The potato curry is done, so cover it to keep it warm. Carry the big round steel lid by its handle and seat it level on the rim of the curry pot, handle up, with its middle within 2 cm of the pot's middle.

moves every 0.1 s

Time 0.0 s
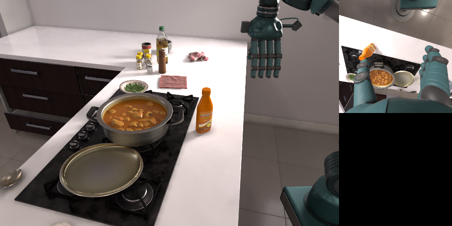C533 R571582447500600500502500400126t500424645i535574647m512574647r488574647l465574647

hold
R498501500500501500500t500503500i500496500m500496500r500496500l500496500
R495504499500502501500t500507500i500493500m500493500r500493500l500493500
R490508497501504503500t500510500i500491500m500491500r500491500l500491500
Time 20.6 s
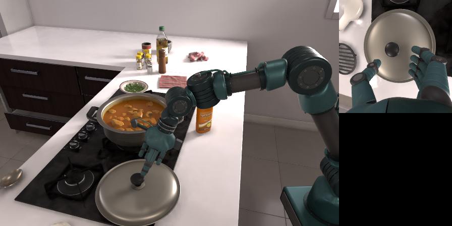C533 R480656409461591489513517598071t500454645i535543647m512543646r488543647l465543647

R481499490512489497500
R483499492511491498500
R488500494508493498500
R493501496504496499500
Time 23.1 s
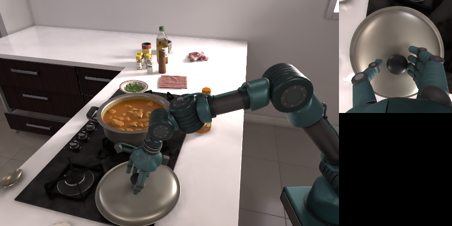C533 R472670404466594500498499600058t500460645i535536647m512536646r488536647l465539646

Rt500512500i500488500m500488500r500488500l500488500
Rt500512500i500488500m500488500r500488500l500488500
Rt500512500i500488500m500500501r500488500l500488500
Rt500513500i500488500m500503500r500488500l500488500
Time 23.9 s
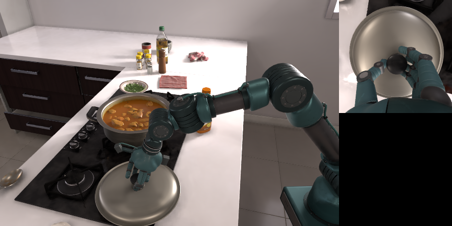C533 R472670404466594500498500600039t500471645i535515647m512532647r488525647l465517647

Rt500527490i500493497m500490498r500486497l500500499
Rt500534485i500490496m500487497r500484495l500496497
Rt500531486r500484495l500494498
Rm500485497r500482495l500494499
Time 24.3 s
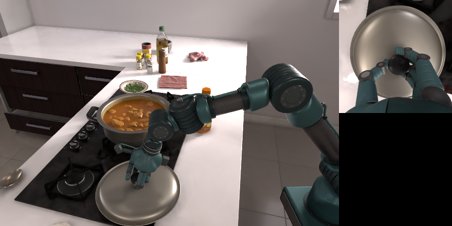C533 R472671404466594500498500600031t500479643i535505643m512532647r488524647l465514644

Rt500526488m500483496r500480494l500498500
Rt500520492i500501501m500484497r500482495l500503502
Rt500517493i500503501m500486497r500483495l500505502
R501498500
R501496500l500505502
R500491500
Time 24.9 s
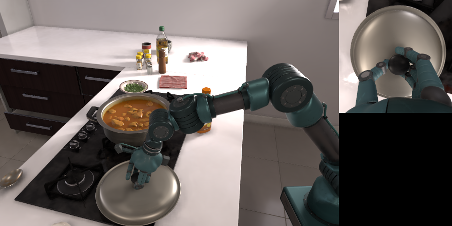C533 R472670404466594499498500600031t500479643i535507644m512532647r488524647l465514644

R499485500t500521492i500499500m500485497r500482495l500502501
R500477500t500523490i500498499m500484496r500481494l500499500
R501468499t500526488i500497499m500482496r500480494
R501460498
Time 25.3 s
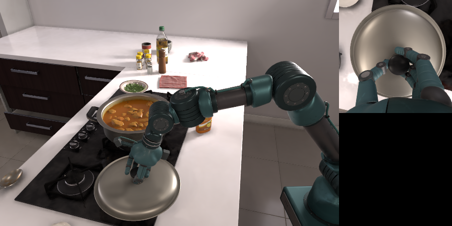C533 R472662404466594499498500600031t500479643i535506643m512531647r488524647l465514645

R500455497i500498499r500479494l500499500
R500454497
R500452496
R501455497
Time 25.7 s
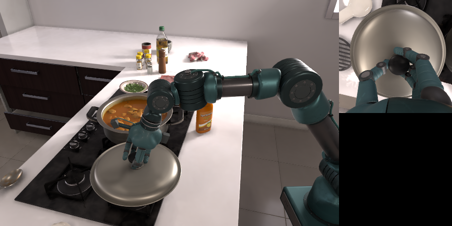C533 R472643403466594499498500600031t500479643i535504642m512531647r488524647l465514645

R501461497
R500470498
R500480498
R500489499
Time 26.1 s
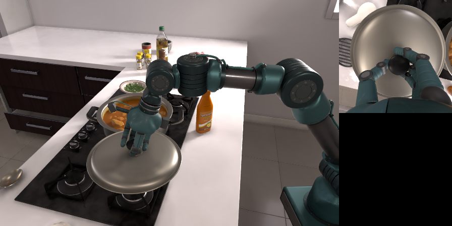C533 R472631402466594499498500600031t500479643i535504642m512531647r488524647l465514644

hold
hold
hold
R500498505500501500500
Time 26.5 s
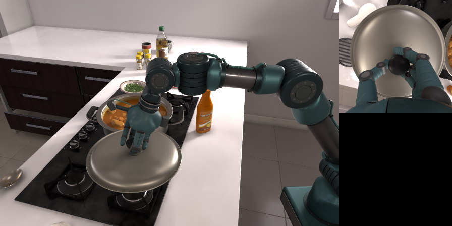C533 R472630402466594499498500600031t500479643i535504642m512531647r488524647l465513644

R500498512500502500500
R499498523500503500500
R497499532501504501500t500525489m500481495r500479493l500501501
R496499543501506501500
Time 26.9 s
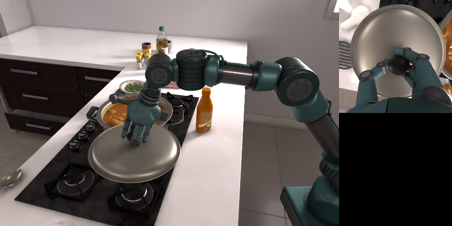C533 R471630412465594501503500600031t500479643i535504642m512531646r488524647l465514645

R496499549501507501500
R496499553500507500500
R496499552500507500500
R496499553501507501500
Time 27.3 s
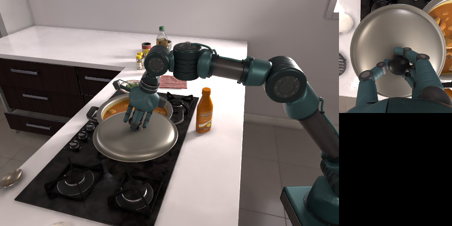C533 R470630434465594505513500599030t500479643i535504642m512531646r488524647l465513645

R496498552501507501500
R496499552501507501500
R496499552501507501500
R496499552501507501500
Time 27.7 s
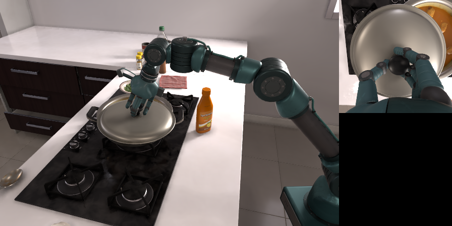C533 R468630454465593509522499598030t500479643i535504642m512531646r488524647l465513645

R496499552500507501500
R495499551500507501500
R495501549501507501500
R494504541501506500500
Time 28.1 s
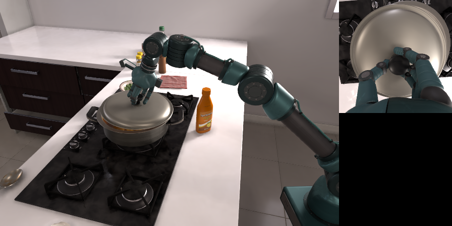C533 R466631475465593512531499595030t500479643i535504642m512531646r488524647l465513645

R494508533500504500500
R493513522500503500500
R494513513
R494513505500500499500
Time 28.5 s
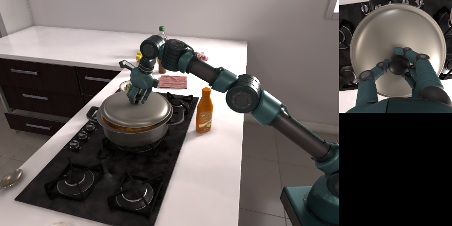C533 R463636486466593514536499593030t500479643i535504642m512531646r488524647l465513645

R496511504500500499500
R497510501
R499505500
R499503500500500499500
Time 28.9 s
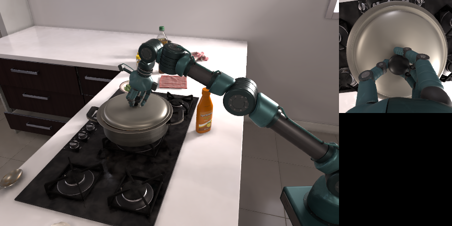C533 R462640487467593514536499593031t500479644i535504642m512531646r488523647l465513644

R499503499l500502502
hold
hold
hold
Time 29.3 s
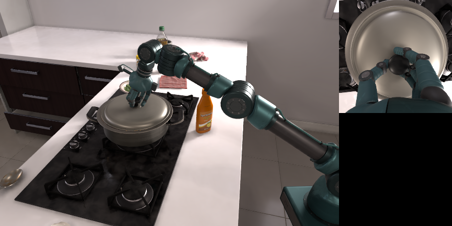C533 R462640487468594514536498593031t500479644i535504642m512531646r488523647l465513644

hold
R498501499t500519492m500485496r500484495
Rt500507498m500495499r500494499l500501501
Rt500499500m500501500r500500501l500501500
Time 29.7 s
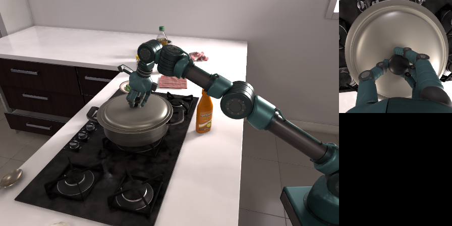C533 R462641487468594514535499593032t500478644i535504642m512532647r488524647l465513644

Ri500501500r500501500
Ri500502500l500502500
Rt500499500m500500499r500500499
R500500500t500497500i500504501m500502500r500501500l500505501
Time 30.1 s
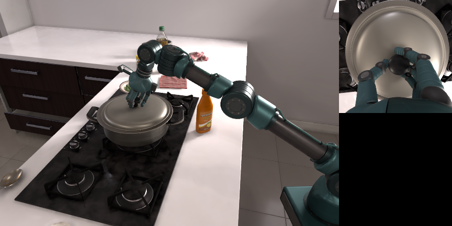C533 R462641487467594514536499593036t500476644i535506642m512534647r488527647l465514643

R500500500t500492500i500511502m500506500r500505499l500513502
Rt500489500i500519503m500511500r500510499l500519503
Rt500487500i500523503m500512500r500514499l500524503
Rt500487500i500521503m500511500r500513500l500528502
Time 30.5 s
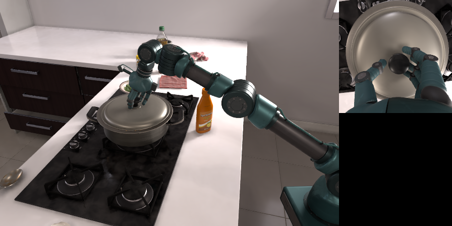C533 R462640486467593514536499593057t500466644i535526646m512545647r488538646l465531645

Rt500487500i500520501m500510500r500510500l500530500
Rt500489500i500514500l500527498
Ri500509500m500503500r500501500l500519498
Rm500500499l500510499
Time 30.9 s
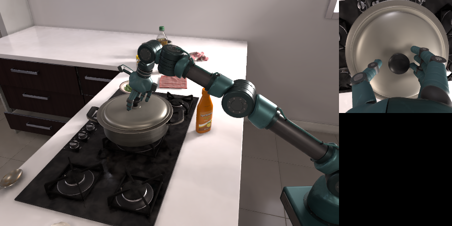C533 R462641487467593514536498593074t500456644i535542647m512552647r488544646l465559644

Rm500498500l500500501
Rm500498500l500495502
R501497499m500497500l500491502
R502494498500500501500m500497500l500488502
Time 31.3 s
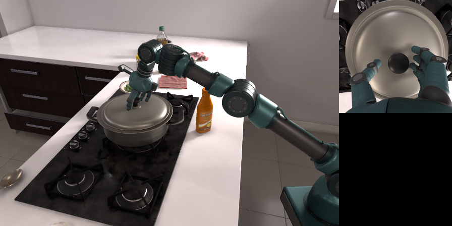C533 R462640486467593514536498593074t500455644i535543647m512550647r488544646l465555646

R505487497500500502500m500497500l500488501
R510480496500500502500m500497500l500492500
R516473494501500503500m500497500l500495500
R521469492501500504500t500495500i500505500m500501500r500504500l500502500
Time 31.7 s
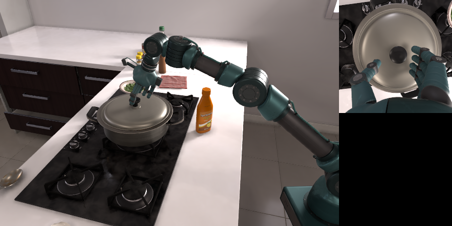C533 R466633485465592515536499593073t500454644i535543647m512547647r488544646l465545646

R527466489502500504500t500492500i500508500m500506500r500508500l500506500
R530466488502500504500t500490500i500510500m500508500r500509500l500508500
R528468488502500504500m500505500l500506500
R525474491501500504500t500495500
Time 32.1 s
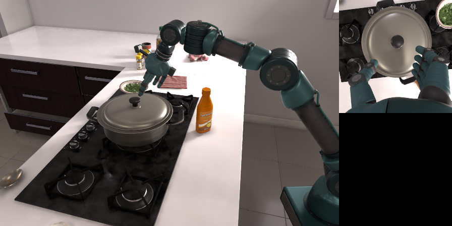C533 R479618480458589517536499593089t500446645i535553647m512553647r488553647l465553647

R517482493501500503500i500501500
R511488496r500501500
R504495498
hold
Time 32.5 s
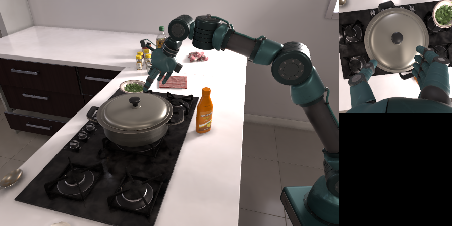C533 R483613478456588518536499593090t500445645i535554647m512553647r488553647l465553647

R500500500
hold
hold
hold
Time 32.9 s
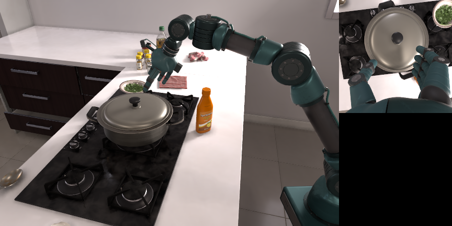C533 R483613478456588518536499593091t500444645i535554647m512553647r488553647l465553647

hold
hold
hold
hold
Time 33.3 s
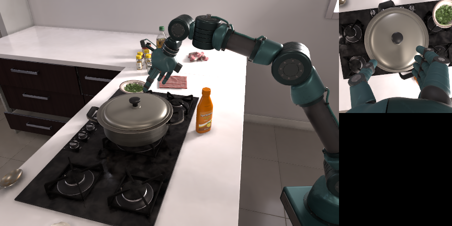C533 R483613478457588518536499593091t500444645i535554647m512553647r488553647l465553647

done
